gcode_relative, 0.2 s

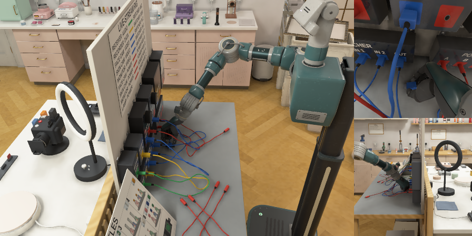R 606 107 18, -17 48 -86, 97 -6 -22, 9, tips 15 30 125, 15 64 125, 7 44 74, -10 40 65, -21 39 59. Base. Camera 226 1166 972, 25 -77 -58, -96 -28 -3

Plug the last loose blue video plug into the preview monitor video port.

G91 G1 X-0.3 Y-0.6 Z-0.3 A-1.1 B-1.3 C-0.4 S0.0
M100 (thumb) 1.0 2.0 -0.9
M100 (index) 1.1 -2.2 -1.0
M100 (middle) 0.0 0.0 -1.0
M100 (ring) 0.0 -1.0 -1.0
M100 (little) 1.0 -1.0 -1.0
